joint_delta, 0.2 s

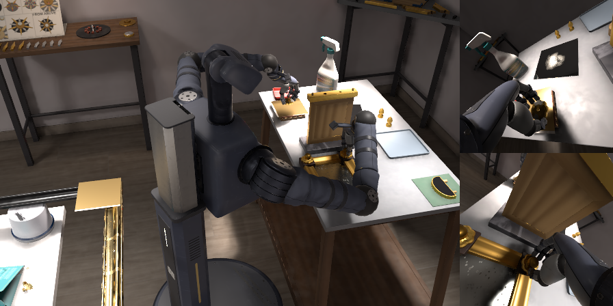R joints 58 19 -50 84 61 -75 -10, 602 -20 804, 0 -1 -100, 54 84 -1, 24, tips 13 27 124, 21 66 126, 4 65 124, -12 62 121, -28 64 109. L joints 93 63 -96 98 67 -57 42, 608 337 851, 0 0 -100, -100 1 0, 40, tips 15 -20 124, 21 -74 125, 4 -75 125, -12 -69 122, -28 -71 109. Torso joints 555. Base. Camera -561 -975 1887, 44 67 -60, 83 -56 -2

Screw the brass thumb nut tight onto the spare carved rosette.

R542467505361673445170499t500500500i500501500m500500500r500502500l500502500 L500499500500500500500485t501486497i500509498m500505499r500499500l500500500 B500500500
